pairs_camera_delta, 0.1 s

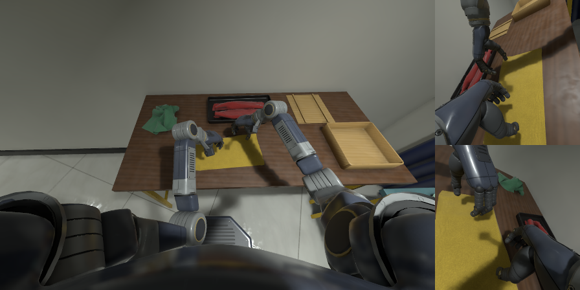R 121 -52 749, 2 60 80, -81 -46 36, 56, tips 15 12 124, 21 82 125, 4 82 126, -13 83 122, -28 85 109. L -19 27 699, -2 59 81, -75 52 -40, 56, tips 14 -11 124, 21 -83 125, 4 -83 125, -13 -83 122, -28 -86 110. Base. Head 0 57. Camera 673, 0 -54 -84

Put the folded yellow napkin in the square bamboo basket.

R: position x=-11 y=+0 z=+0 rotation rx=+0.3 ry=-4.3 rz=-5.8 grip=+2 thumb thumb_x=+0 thumb_y=-1 thumb_z=+0 index index_x=+0 index_y=+0 index_z=+0 middle middle_x=+0 middle_y=+1 middle_z=+0 ring ring_x=+0 ring_y=+0 ring_z=+0 little little_x=+0 little_y=+0 little_z=+0 | L: position x=+12 y=+3 z=-2 rotation rx=+0.4 ry=+3.9 rz=+5.2 grip=+2 thumb thumb_x=+1 thumb_y=+1 thumb_z=+0 index index_x=+0 index_y=+0 index_z=+0 middle middle_x=+0 middle_y=-1 middle_z=+0 ring ring_x=+0 ring_y=+0 ring_z=+0 little little_x=+0 little_y=+0 little_z=+0 | base forward=+0 left=+0 turn_left=+0.0
